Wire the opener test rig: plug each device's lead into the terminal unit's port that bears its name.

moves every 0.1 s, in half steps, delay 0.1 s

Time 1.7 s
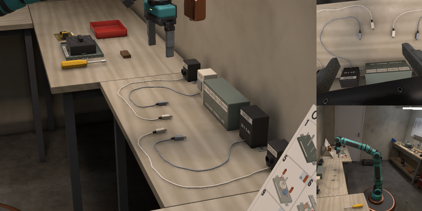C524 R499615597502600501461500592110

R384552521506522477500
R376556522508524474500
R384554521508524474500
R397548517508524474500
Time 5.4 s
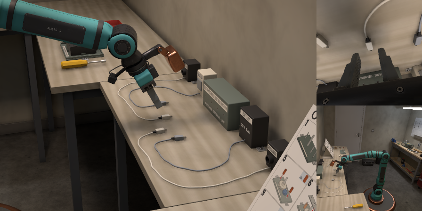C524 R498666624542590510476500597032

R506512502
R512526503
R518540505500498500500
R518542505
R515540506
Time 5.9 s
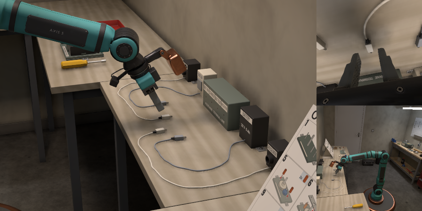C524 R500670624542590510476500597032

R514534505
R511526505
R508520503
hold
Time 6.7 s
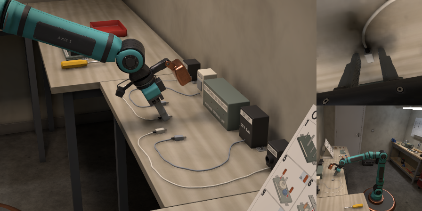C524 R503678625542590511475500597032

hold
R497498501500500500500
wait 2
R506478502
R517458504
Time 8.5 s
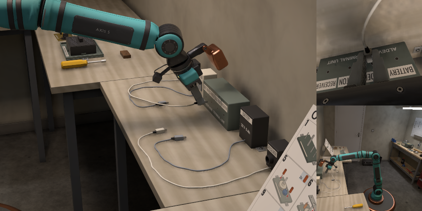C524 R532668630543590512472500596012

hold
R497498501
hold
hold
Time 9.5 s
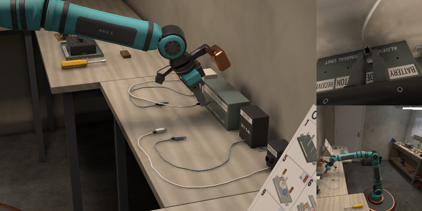C524 R534669631543590512472500596012

R511496505
R511496505
R511496505
R514496505
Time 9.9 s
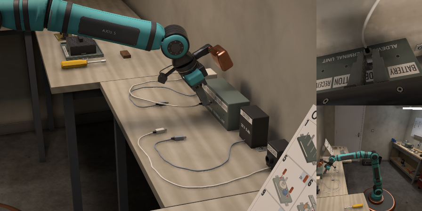C524 R536669631542590512472500596012

R515496506
R517496507
hold
hold
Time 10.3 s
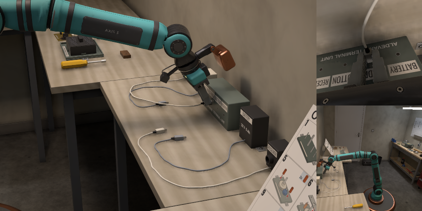C524 R537669632541590512472500596012

R508498503
R503498502
R497498501
R496498499
R494498498
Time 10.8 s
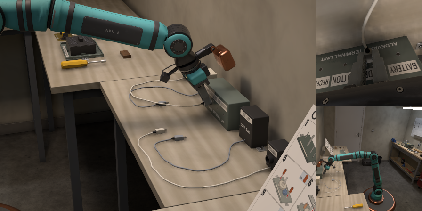C524 R537669632542590512472500596012

hold
R494496501
hold
R494496501
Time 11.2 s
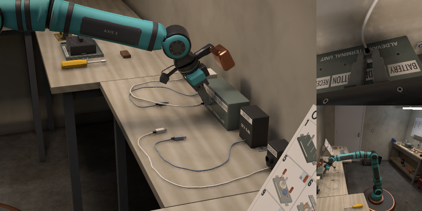C524 R537669632543589512472500596012

hold
hold
R496496499
R496496499500500500520
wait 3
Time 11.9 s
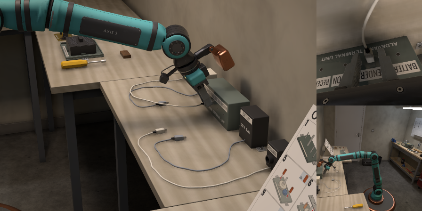C524 R537669631543589512472500596032

R493488500
R483470496
R466450482
R447440457500502500500
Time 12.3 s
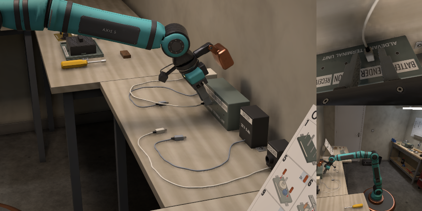C524 R536667631543589512472500596032

R432450429500504500500
R427476404500506500500
R427500390500508500500
R428518381500508500500
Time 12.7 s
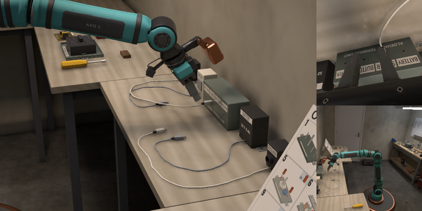C524 R526660620543589512474500597032

R430522382500510500500
R432522386498510499500
R437518397498510499500
R447516411498510499500
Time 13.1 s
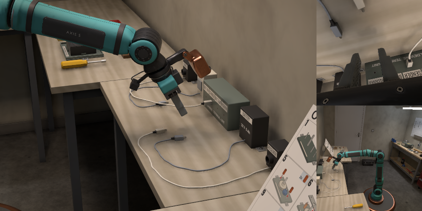C524 R515664601544589510479500598032

R457512427500508500500
R468510447499506502500
R478506465
hold
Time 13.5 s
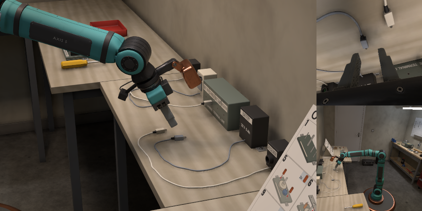C524 R508666590545589508484499599032

hold
hold
hold
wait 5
R505510503
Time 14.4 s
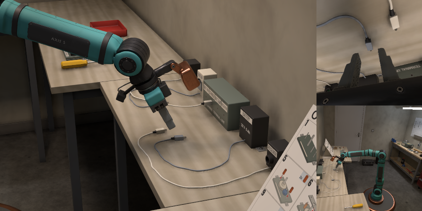C524 R507667588544589507484500599032

R512524503
R517538504
R518542505
R517538504
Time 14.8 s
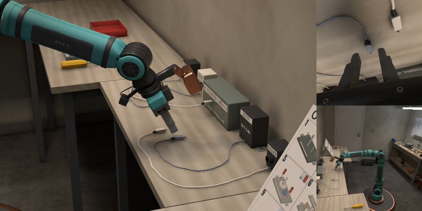C524 R509671589544589507484500599032

R515532503
R512524503
R508518503
R503512502
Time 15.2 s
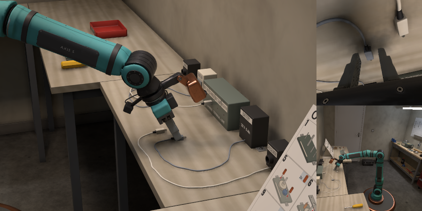C524 R512676589544589507484500599032

R502504501
hold
hold
R497498501501500498468
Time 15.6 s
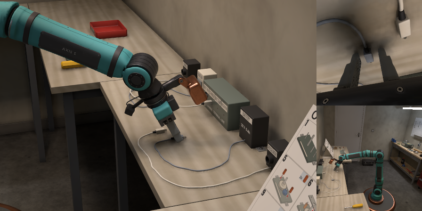C524 R513678589544589507484500599032

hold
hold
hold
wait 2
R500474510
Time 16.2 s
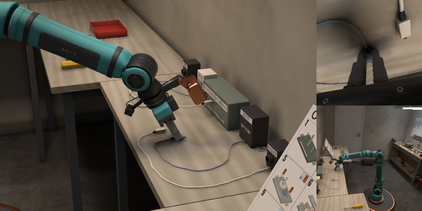C524 R513678589545589508484500599012

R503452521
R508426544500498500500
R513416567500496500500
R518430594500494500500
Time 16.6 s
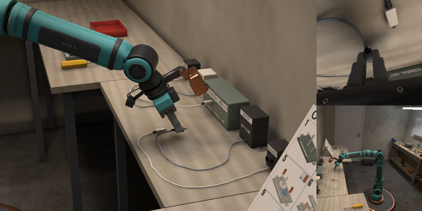C524 R514671593545589508484500599013

R522452614500492500500
R522476628500490500500
R521490636500490500500
R522496638501490498500
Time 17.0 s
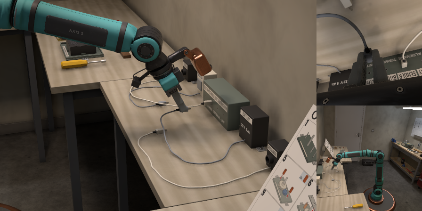C524 R518663611544589509479500598012

R521498636501490498500
R524504625501492498500
R529508610501492498500
R535516587
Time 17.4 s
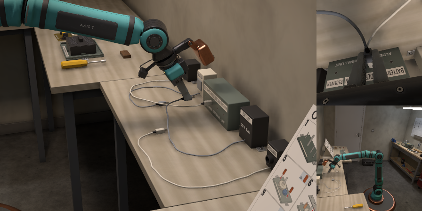C524 R522664632544589511475500597012

R538522565
R533522540
R528518524500498500500
R517510511
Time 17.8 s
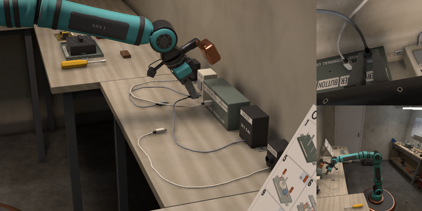C524 R528667642544589512473500596012

hold
R502500501
hold
hold
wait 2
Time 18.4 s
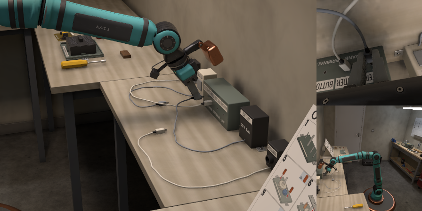C524 R530669643544589513472500596012

R502496501
R506496502
R511496502
R512498503
R512498503
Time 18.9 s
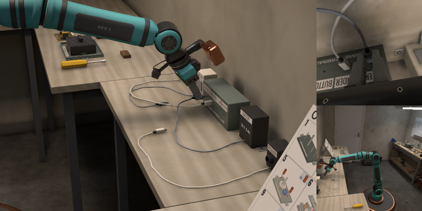C524 R531669643543589512472500596012

R511498505
R513498506
R515498506
R519496508
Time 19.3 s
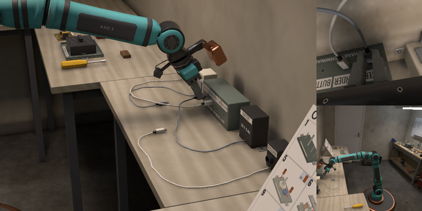C524 R533669643542590512472500596012

R519496508
hold
hold
R505496503
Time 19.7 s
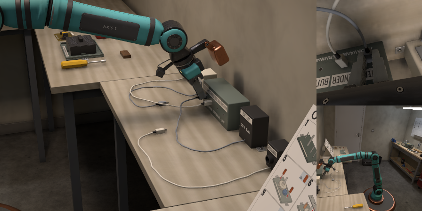C524 R534669644542590512472500596012

R502496501
R497496501
R494496498
R493496500
hold
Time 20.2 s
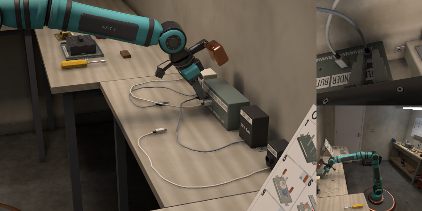C524 R534669644543589512472500596012

hold
R494496501
R497496501500500500520
hold
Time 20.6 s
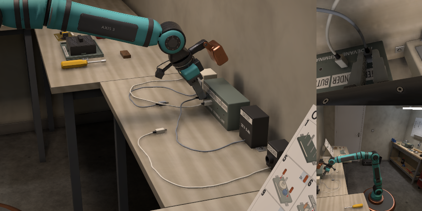C524 R534669644544589512472500596013

hold
hold
R497496501
R487480498
R473462496
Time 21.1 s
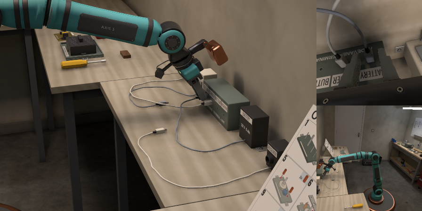C524 R534669644544589512472500596032

R446448497
R420446501
R396466511
R382492521
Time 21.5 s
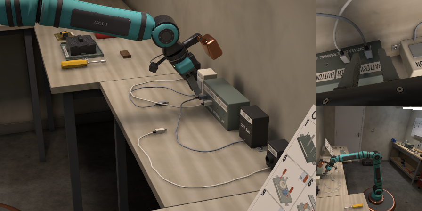C524 R527662643544589512472500596032

R379514529501498503500
R386524529
R399524523
R416522520
